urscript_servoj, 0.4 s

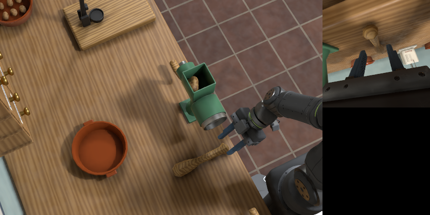R joints 88 12 136 61 54 -134, 187 -230 74, 71 6 -70, -1 100 7, 48. Camera 559 104 1618, -15 -32 -94, -90 43 -1
servoj([1.5346, 0.2097, 2.3788, 1.0623, 0.9470, -2.3370])
rq_move(145)

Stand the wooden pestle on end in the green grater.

servoj([1.4642, 0.3127, 2.3917, 1.1952, 0.8663, -2.4534])
